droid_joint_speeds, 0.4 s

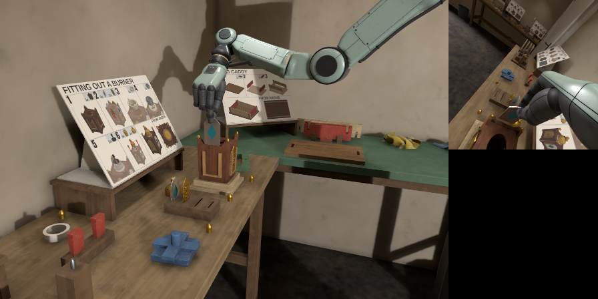R joints 17 38 69 41 -104 -81, 684 -51 252, 1 4 -100, 25 97 4, 0, tips 19 48 148, 22 64 150, 8 54 75, -13 52 68. Torso joints 780. Base. Camera 442 909 455, 19 -94 -30, -98 -21 2

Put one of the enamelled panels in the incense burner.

[0.06, -0.03, -0.12, 0.07, 0.11, -0.07, 1.00, 0.000, 0.000, 0.000, 0.000, 0.000, 0.000, 0.000, 0.000, 0.000, 0.000, 0.000, 0.000, 0.000, 0.000, 0.000, 0.000]
